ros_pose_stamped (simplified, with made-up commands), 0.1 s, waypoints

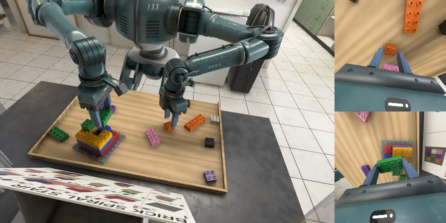R 524 32 134, -1 0 -100, 100 6 -1, 63. L 399 227 57, -1 0 -100, 74 68 0, 41. Base. Camera 872 296 549, -71 -13 -69, -25 96 8
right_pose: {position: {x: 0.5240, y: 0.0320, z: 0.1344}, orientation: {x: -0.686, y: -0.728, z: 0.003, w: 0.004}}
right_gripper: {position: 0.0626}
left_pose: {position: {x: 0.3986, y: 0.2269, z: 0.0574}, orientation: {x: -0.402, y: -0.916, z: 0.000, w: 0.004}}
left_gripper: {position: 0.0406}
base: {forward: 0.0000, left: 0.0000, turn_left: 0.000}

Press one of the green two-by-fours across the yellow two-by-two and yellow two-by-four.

right_pose: {position: {x: 0.5641, y: 0.0420, z: 0.1267}, orientation: {x: -0.763, y: -0.647, z: 0.002, w: 0.000}}
right_gripper: {position: 0.0490}
left_pose: {position: {x: 0.3989, y: 0.2264, z: 0.0581}, orientation: {x: -0.400, y: -0.917, z: 0.000, w: 0.002}}
base: {forward: -0.0003, left: -0.0002, turn_left: 0.000}
